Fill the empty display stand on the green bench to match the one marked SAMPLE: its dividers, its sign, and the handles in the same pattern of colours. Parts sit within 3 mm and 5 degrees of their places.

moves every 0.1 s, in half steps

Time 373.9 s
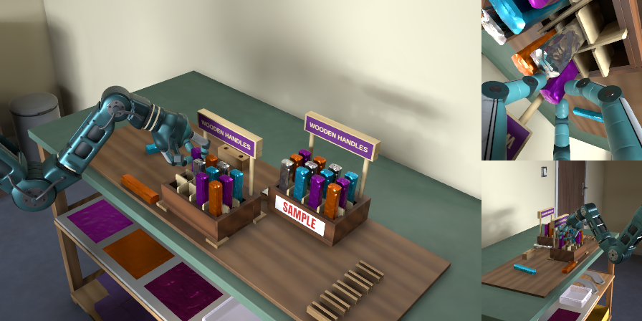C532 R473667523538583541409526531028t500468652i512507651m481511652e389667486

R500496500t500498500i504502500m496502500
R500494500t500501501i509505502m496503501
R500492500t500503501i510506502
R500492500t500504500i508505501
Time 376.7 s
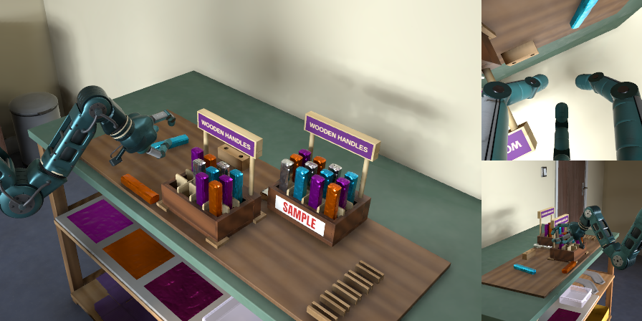C532 R453663542545540580475420554041t500471653i525514652m475514652e380671485

R470526540542544550500
R470526542538546552500
R471526544536546552500
R471528544532548555500
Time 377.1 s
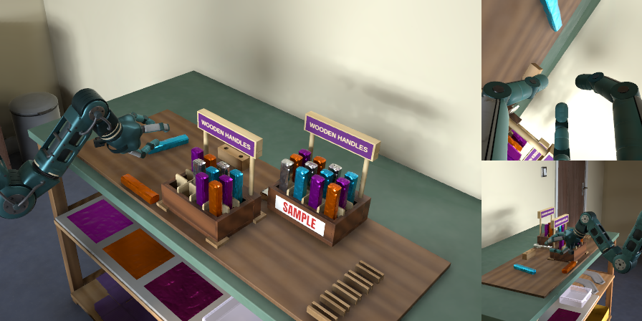C532 R447669552557536573524407528041t500471653i525514652m475514652e375673487

R471528544528548555500
R471526546524548556500
R473526547521548558500
R476528551517548561500
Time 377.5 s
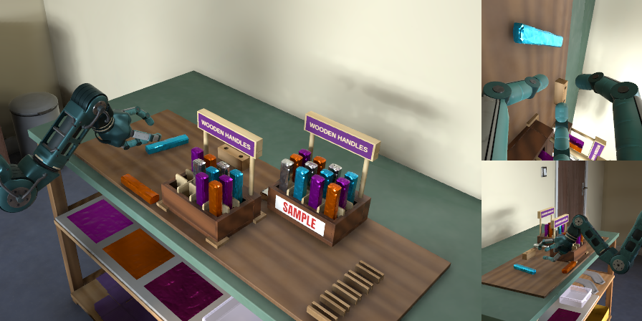C532 R441675561564550558564424494041t500471653i525514652m475514652e374672492

R480528553515548559500
R483526548512546553500
R485524542513542543500
R488522536514536531500
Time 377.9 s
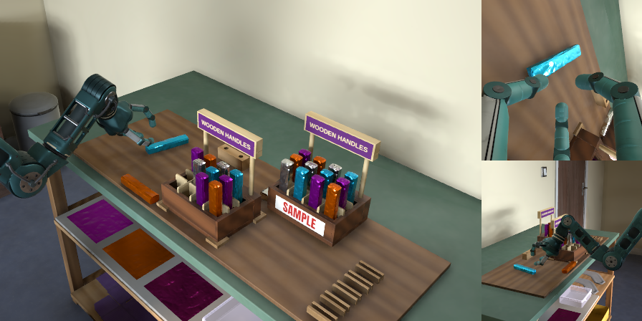C532 R437681572559569543581455462041t500471653i525514652m475514652e377668500

R491516525512528521500
R493508513509516511500
hold
R500500500
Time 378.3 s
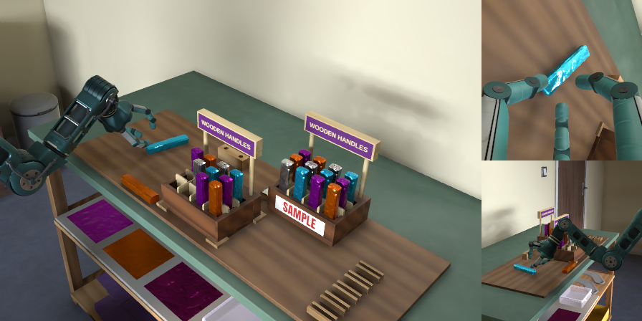C532 R435684575557572539579466448041t500471653i525514652m475514652e377668501

hold
R502502500t500497500i502501500m498501500
R506516501498504498500
R510530501498506498500t500498500
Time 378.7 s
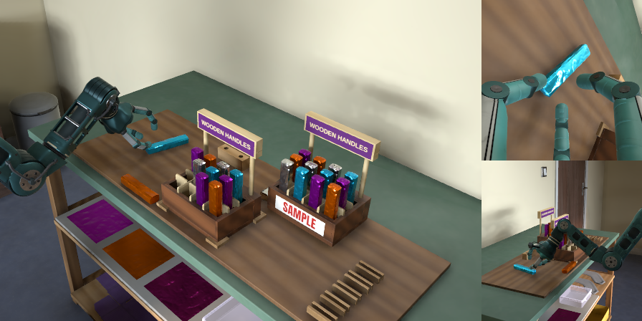C532 R436686575558572538577465447045t500469653i526515652m474515652e376668501

R510536503
R509536505500502500500
R507530505
R504522504
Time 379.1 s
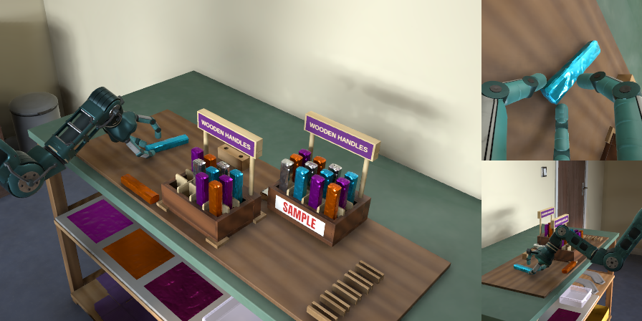C532 R438693576559572537577465446045t500469653i527515652m473515652e376669500

R504512502
R502504500
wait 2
R500502500t500505500i497498500m504498500
hold
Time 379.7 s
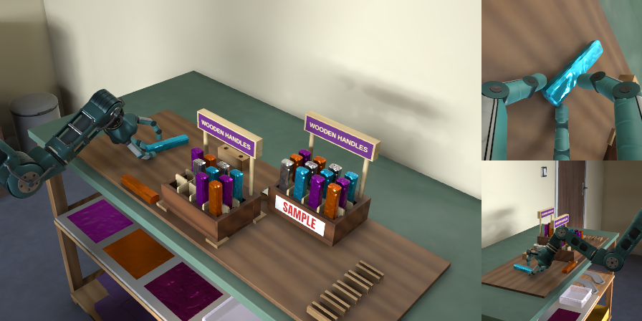C532 R438694576559572537577465446044t500470653i526515652m474515652e376669500

R500504500t500505500i497498500
Rt500505500i497498500m504498500
R500502500t500505500i497498500m504498500
Rt500502500i497498500m504498500
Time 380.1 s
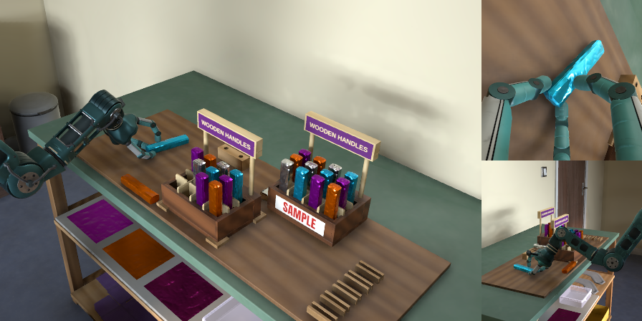C532 R438695576559572537577465446034t500476653i522513652m478513653e376669500

Rt500499500i497498501m499500500
Ri497498501
Ri496498500
Ri495497500
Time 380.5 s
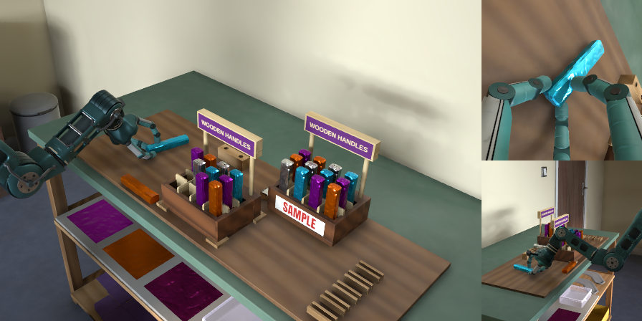C532 R438695576559572537577465446032t500476653i519511653m477513653e376669500

Ri495497500
Ri495497500
Ri495497500
Rt500504499i495497498m504497499
Rt500507498i492495495m508495497
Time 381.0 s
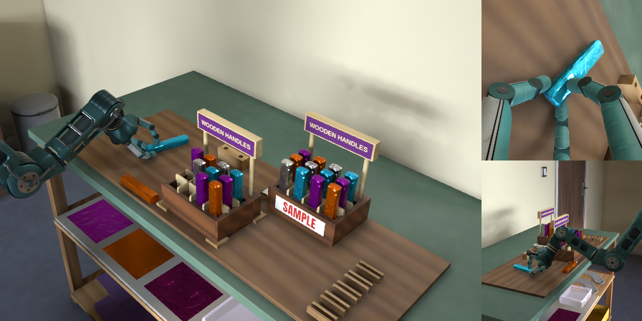C532 R438695576559572537577465446029t500475653i514508654m477513653e376669500

hold
Rt500506498
Rt500506497i492495495m508495496
Rt500507497i491495496m510494496
Rt500508496i491495495m511494495
hold
Rt500510496i489494494m513493494
Rt500511496m514492494
R500502500t500511495i488493494m515491493
R500496500t500512495i487493494m516491492
R500488500t500513494i487492493m517490491
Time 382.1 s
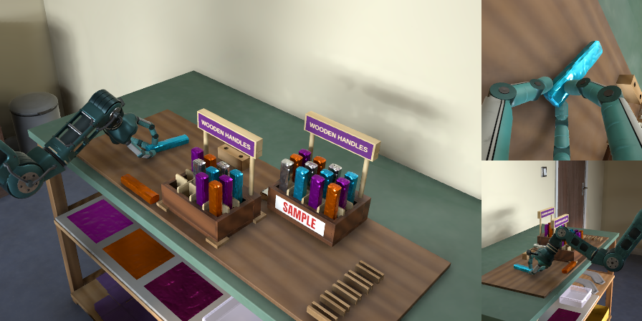C532 R438694576559572537577464446023t500478652i511506651m479512652e375669500

R500480500t500514494i486492493m518489491
R500474500t500512495i490494495m515491493
R500468500i492495496
R500464500i494496496m515491492
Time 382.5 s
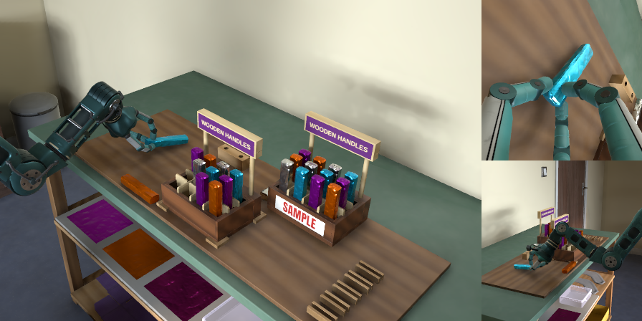C532 R438689576559572537577465446020t500478652i508505650m479512652e377668501

R500462500i495497497m515490492
R500462500i497498498m515490492
R502464500t500513494m515490492
R500472500m514489492
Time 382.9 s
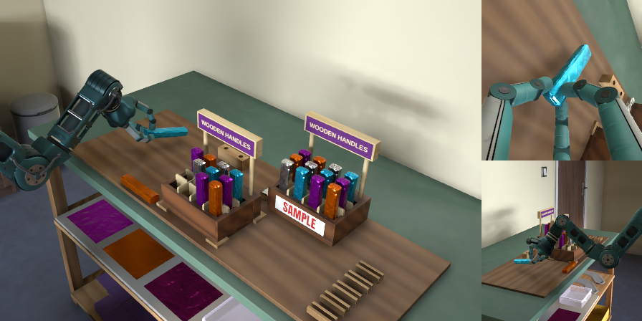C532 R438680576559572537577465446020t500478652i507504649m479512652e379666503

R500482500i498499499m514489492
Rm514488492
Rm514488492
Rm514488492
R502500498500498498500i499499500m514487492
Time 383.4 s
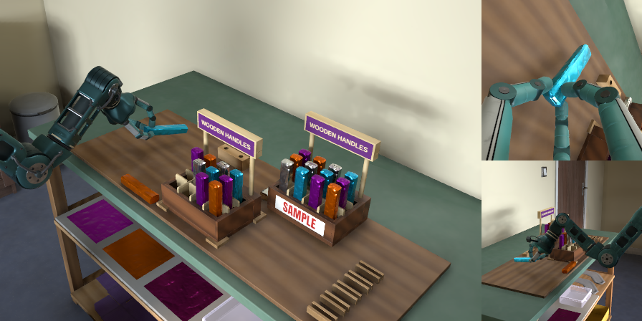C532 R438679576559572537577465447020t500478652i507504650m479512652e380665504

R504492483497488490500t499513494m514487492
R506482463494474483500t499513494m514487492
R510476445493466471500t499513494m514487491
R515472432493460458500t499514494i498498499m515486491
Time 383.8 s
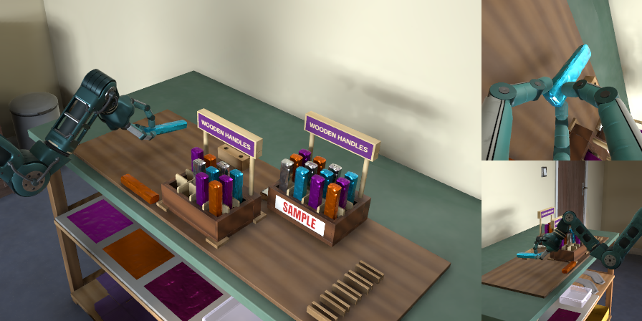C532 R440675567562563546578449464020t500478652i507504650m479512652e379667500

R516470424494456448500t499516492i496497498m517484489
R515468418496456442500t499518491i494496497m518483488
R515468418493456438500t499518491m519482487
R513468418489456437500t499518491m520482487
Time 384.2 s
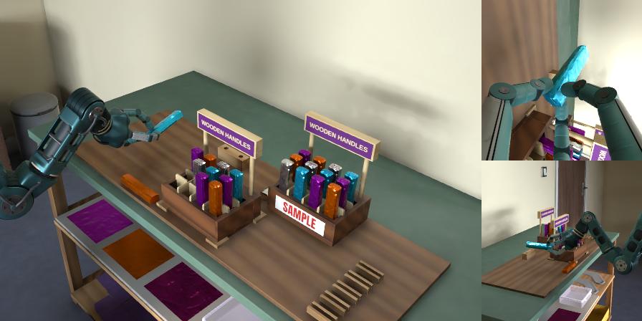C532 R443667550565538566557418491019t500478652i507504650m479512652e374673486

R513470420483456436500t499518491m519482487
R513470422477458436500t499517491i495497497m519482487
R512470424473458439500t499517491m519482487
R512472424469460441500t499517491i496497497m519482487
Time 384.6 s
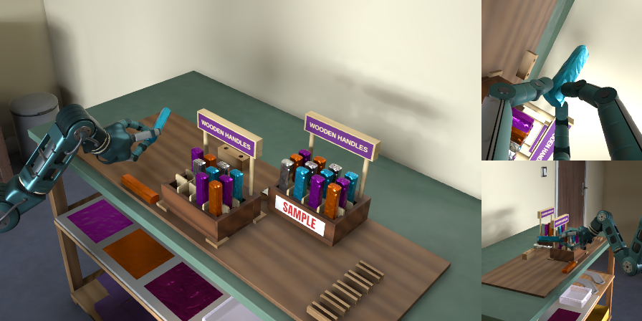C532 R445660533554523581512403519019t500478651i507504650m479512652e370676477

R512470426463462442500t499518492i496497498m518482487
R510470430461464442500t499518492m518481487
R511470434458464444500t499518492m518481487
R513470436454466447500t499518491m518481487
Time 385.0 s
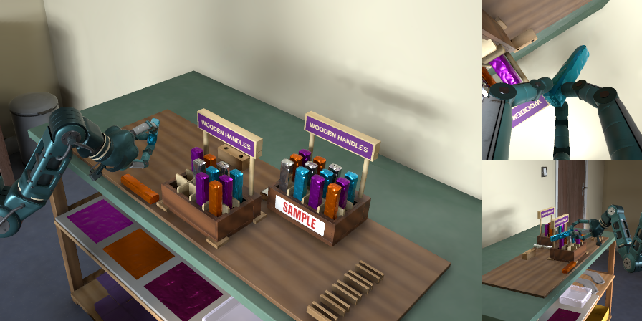C532 R447654520543527586470414541019t500478652i507504650m479512651e375674473

R513470438450470447500t499518491m518481487
R511474440448472449500t499518491m518481487
R510476445443476454500t499518491i496497498m518481487
R512476446437478459500t499518491i497498498m518481487
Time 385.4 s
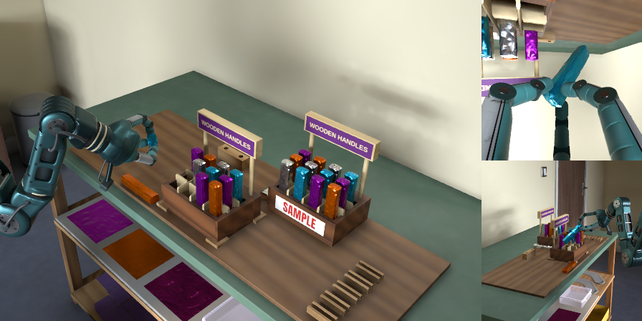C532 R450648505538549578431459559019t500478652i507504650m479512651e383671470

R519476454435478463500t499518491m518480487
R532474464434478467500t499518491m518480487
R551472484434474469500t499518491m518480487
R567472503437468473500t499518491m518480487
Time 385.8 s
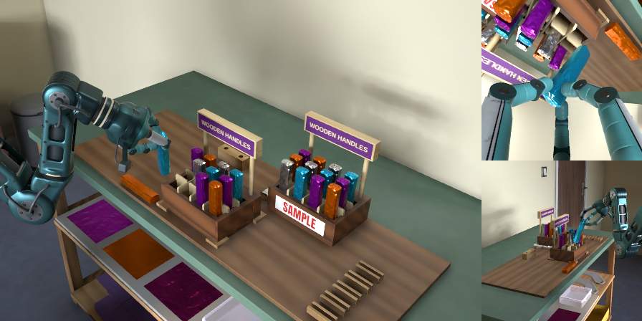C532 R459643498540573555415507552019t500478652i507504650m479512651e395665473

R572482518445466478500t499518491m518480487
R567494527454470483500t499518491m518480487
R542520519473482489500t499518491m518480487
R515540506t499518491m518480487
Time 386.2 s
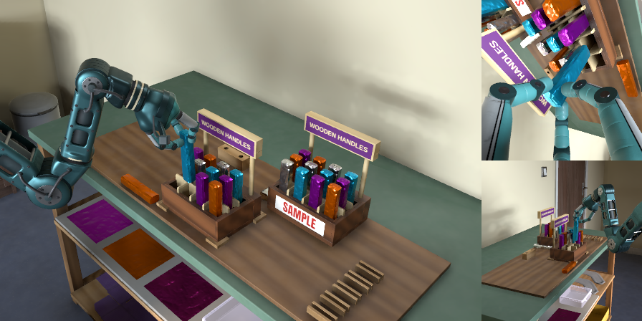C532 R470643501539583540409527532019t500478652i507504650m479512651e402659479

R498534500t499518491m518480487
Rt499512495i500499500m512486492
Rt499512495m512486492
Rt499514494m514485491
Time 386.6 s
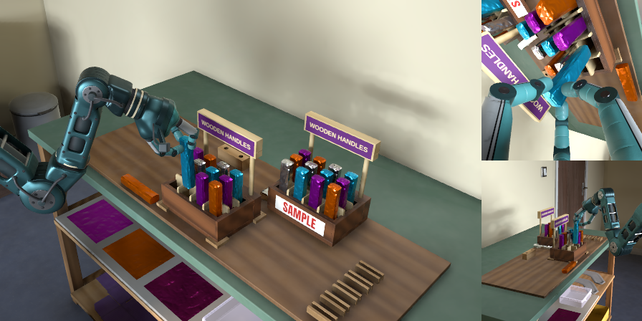C532 R470648501539583540409528532020t500478652i508504650m479512652e399662478

Rt499514494m514485491
Rt499514493m514485491
R500502498t499514493m514485491
R500504500t499514494m514485491
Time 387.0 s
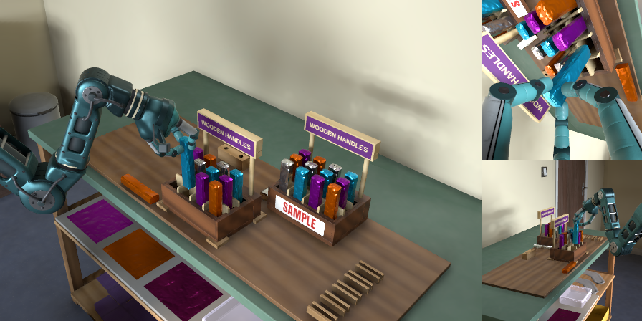C532 R470648501539583541409528532020t500478652i508504650m479512652e398662478

R500506500t499514494m514485491
R500508500t499514494m514485491
R500508500t499514494m514485491
R500508500t499514494m514485491
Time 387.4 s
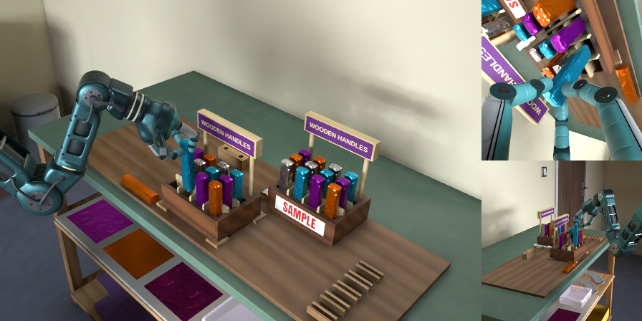C532 R470649501539583541409527532020t500478652i508504650m479512652e397663478

R500508500m514485491
R500508502t499514493m514485491
R502506502t499514493m514485491
R502506502t499514493m514485491
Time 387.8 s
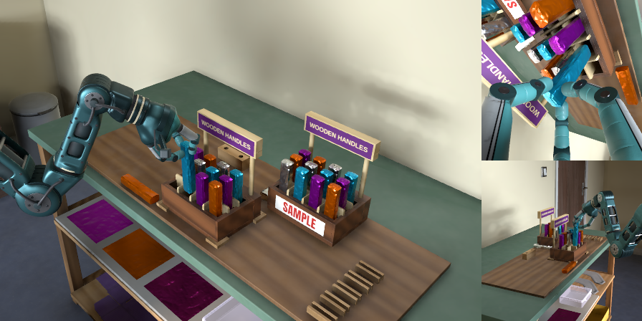C532 R470651502539583541409528532020t500478652i508504650m479512652e396664478

R502508502t499514494m514485491
R502508504t499514494m514485491
R502508504t499514494m514485491
R500508502t499514494m514485491
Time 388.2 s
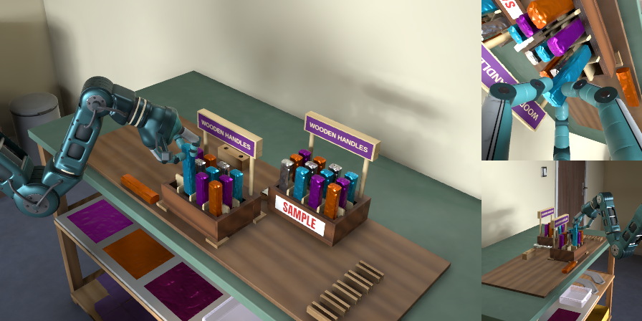C532 R471653502539583541409527532020t500478652i508504650m479512652e395664478

R500508500t499514494m514485491
R500506500t499514493m514485491
R500506498t499514493m514485491
R498506498t499514493m514485491
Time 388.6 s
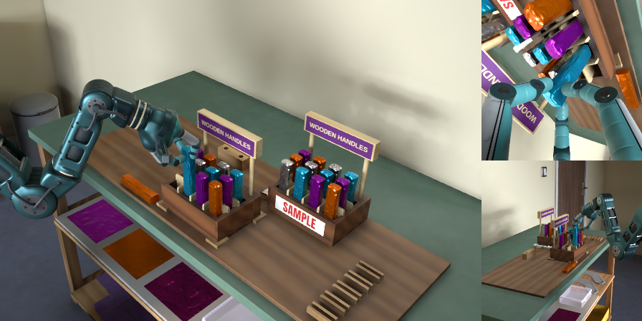C532 R471655502539583541409527532020t500478652i508504650m479512652e394665478

R498506498t499514494m514485491
R498506498t499514494m514485491
Rt499514494m514485491
Rt499514494m514485491
R500500500t499514494m514485491
Rt499514494m514485491
Rt499514493m514485491
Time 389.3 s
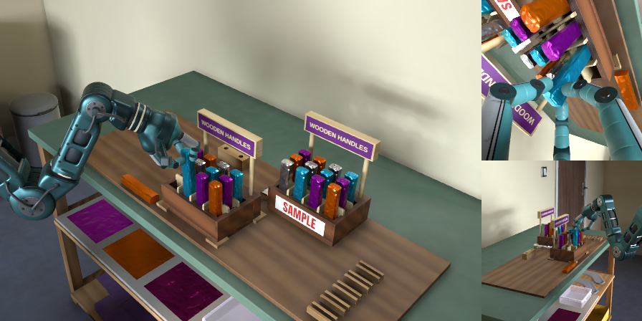C532 R471656502539582541409528532020t500478652i508504650m479512652e393666477

R500504500t499514493m514485491
R500514498t499514493m514485491
R500524498t499514494m514485491
R500530498t499514494m514485491
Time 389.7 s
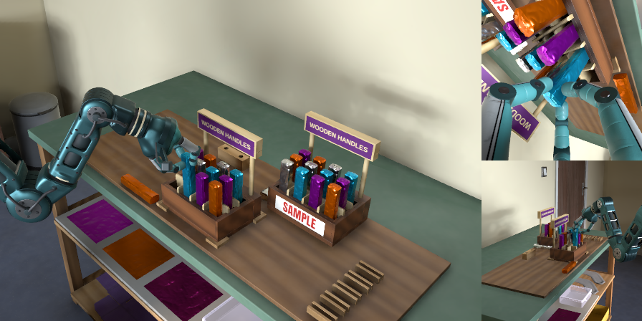C532 R471659502539583541409527532020t500478652i508504650m479512652e391667477

R500532500t499514494m514485491
R500532500t499514494m514485491
R500528500t499514494m514485491
R500520500t499514494m514485491
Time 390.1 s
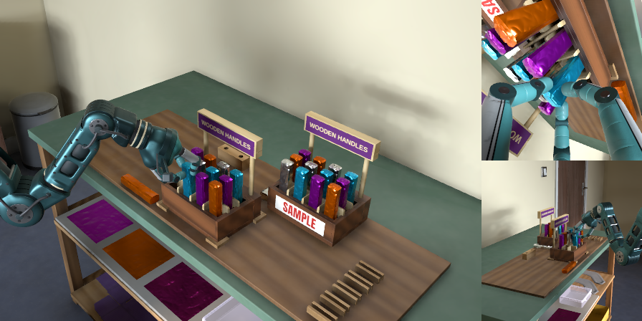C532 R471666502539583541409527532020t500478652i508504650m479512652e386670476

R500514500t499514493m514485491
R500508500t499514493m514485491
R500506500t499514494m514485491
Rt499514494m514485491
Rt499514494m514485491
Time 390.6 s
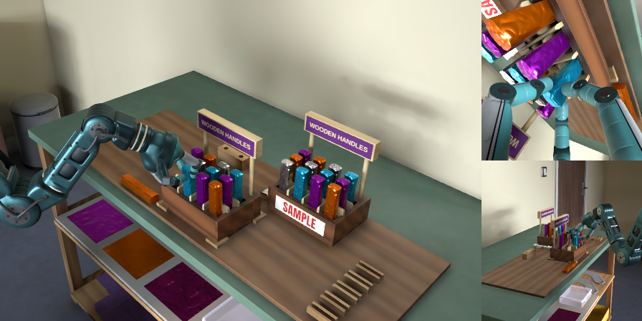C532 R471667502540582541409528532020t500478651i508504650m479512651e385670476

Rt499516492i498498499m516483489
Rt499517491i497498498m518482488
Rt499509496i498499499m509491495
Rt500500501i500500501m500500501
Rt500499500i501501500m499500500
Rt500499500i502501500m499501500
Rt500499499i502501500
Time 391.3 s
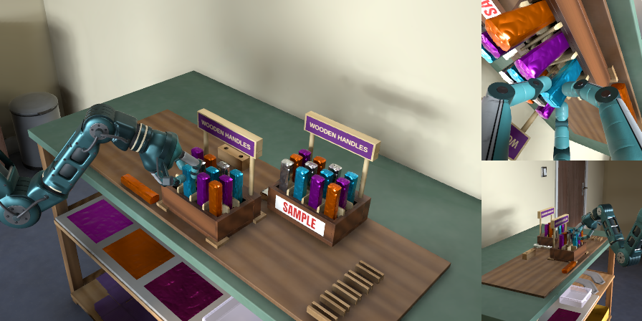C532 R471668502539582541409528532024t500476652i508505650m477513652e385670476

Ri502501500
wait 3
R500498500t500495500i507504501m496502500
Rt500493501i513507502m495503500
R500496500t500495501i513507502
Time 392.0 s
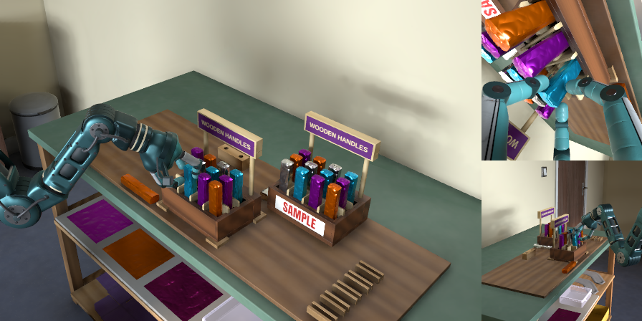C532 R471668502539583541409528532031t500472652i513508650m475514652e385670476

Rt500500501m499501500
R500496500t500502500m502499500
R500494500i502501500
R500492500
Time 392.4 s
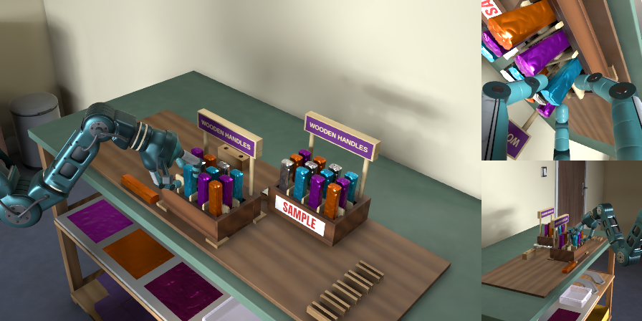C532 R471667502539583541409527532041t500471652i524514652m474515652e385670476

R500490500
R500488500
R500488500
R500486500
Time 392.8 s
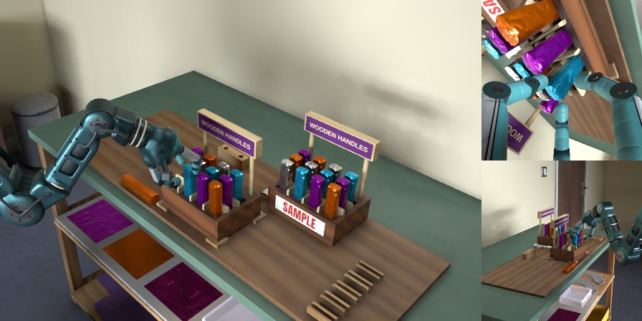C532 R471664502539582541409528532041t500471652i524514652m475515652e387669476

R500482500
R496472496
R493468493
R495478494
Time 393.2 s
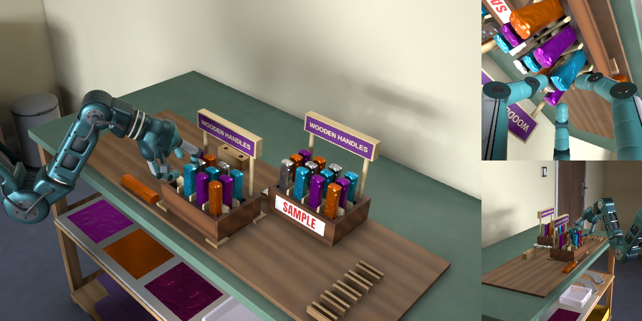C532 R470660501540582541409528532041t500471652i524514652m475515652e390668477

hold
hold
R500500500
R498500500502502502500
R494498503513510505500
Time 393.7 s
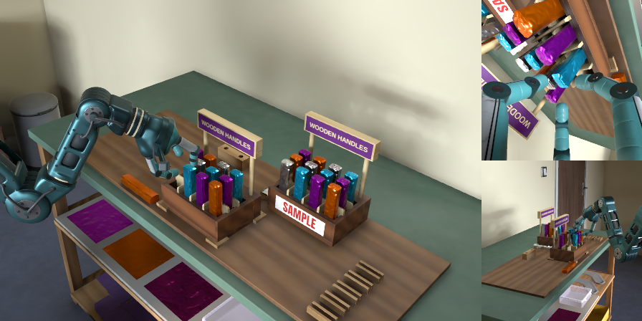C532 R469658501539582541409527533041t500471652i524514652m475515652e391667477

R489496505523520507500
R481496508536528512500
R477496511546534513500
R473496513554540516500
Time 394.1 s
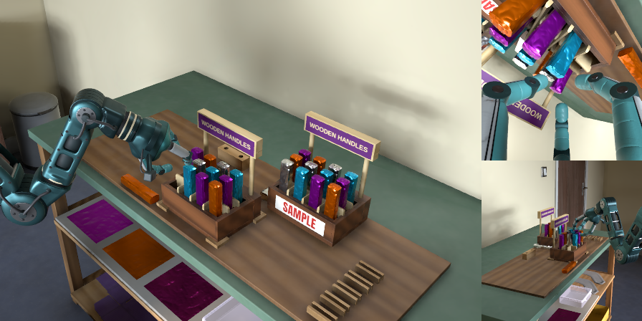C532 R467657502542576551415513551041t500471652i524514652m475515652e388669476

R472496515560544517500
R472498515562546517500
R472498517562544517500
R472500517562544517500
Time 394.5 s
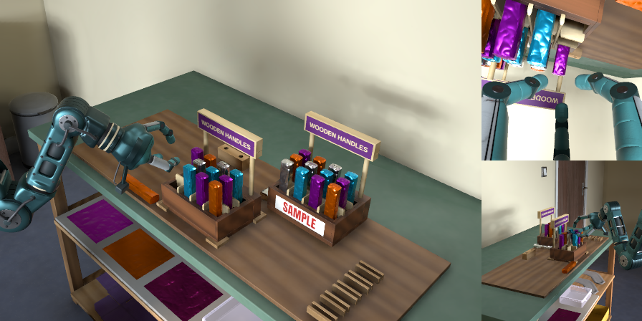C532 R460656506555552565440470574041t500471652i524514652m475515652e378673475

R472502519562546517500
R472502519562546517500
R472504521562546517500
R472506521563546519500
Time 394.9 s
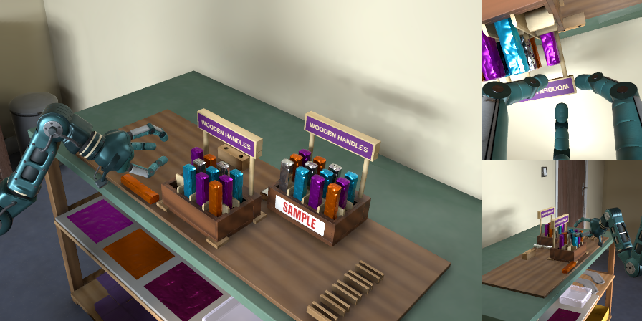C532 R454656511573529562472430566041t500471652i524514652m475515652e366677475

R472510523561548519500
R474512523559548520500
R476514523559548520500
R477516525559550522500
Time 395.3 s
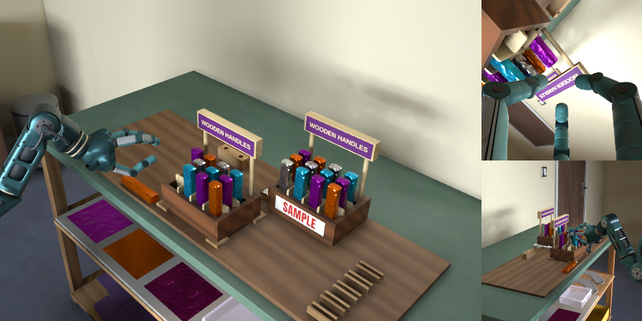C532 R450657515588518545499408538041t500471652i524514652m475515652e357678475

R475520527557552522500
R475522529555554522500
R475524529555554522500
R475526531555556520500
